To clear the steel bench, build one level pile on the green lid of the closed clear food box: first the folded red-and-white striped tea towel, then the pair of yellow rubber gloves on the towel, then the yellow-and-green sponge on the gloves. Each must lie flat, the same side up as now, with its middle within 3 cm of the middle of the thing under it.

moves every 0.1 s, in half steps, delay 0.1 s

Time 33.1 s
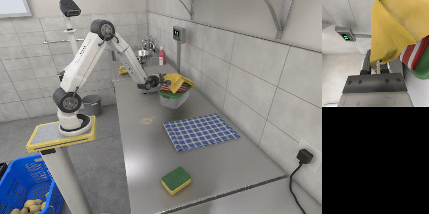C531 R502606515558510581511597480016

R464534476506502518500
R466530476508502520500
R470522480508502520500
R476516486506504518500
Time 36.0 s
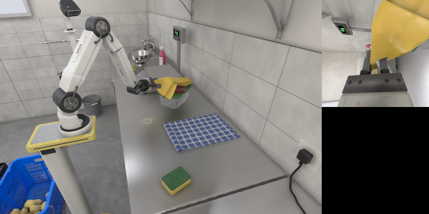C531 R490609509559512580515595475016

hold
R500514500506502510500
R502530498510502522500
R502538498512504526500
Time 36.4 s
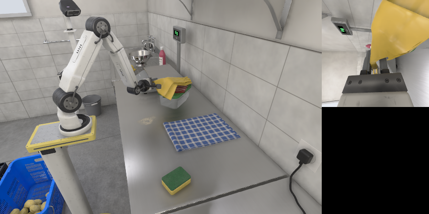C531 R490610509559512580513596476016

R504534498512504524500
R502522500508502514500
hold
hold
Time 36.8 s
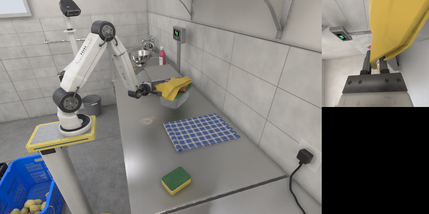C531 R490616508558515580497599483016

hold
R500498500500500500519
hold
hold
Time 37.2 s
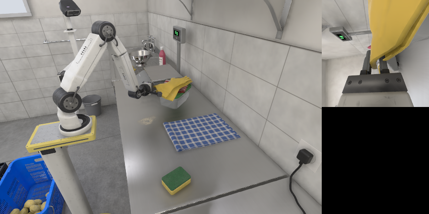C531 R490616508558515580497599483024

hold
R492502490
R482502476
R472500460
